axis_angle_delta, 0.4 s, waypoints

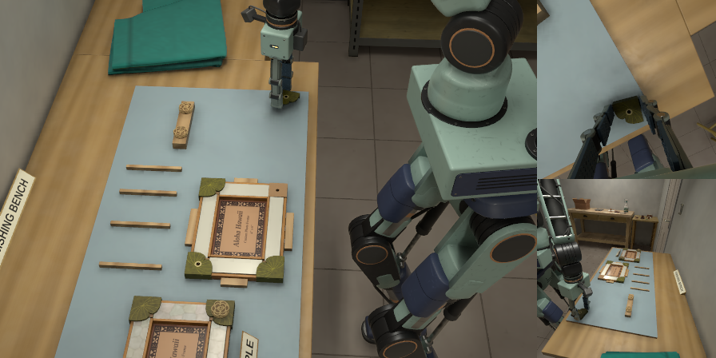R 325 -268 44, 0 0 -100, -42 -91 0, 51. Base. Camera 457 893 1037, -6 -67 -74, -100 10 -1

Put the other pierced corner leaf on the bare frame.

position: 0.0 0.0 0.4; gripper: 4.0
base: 0.0 0.0 0.0
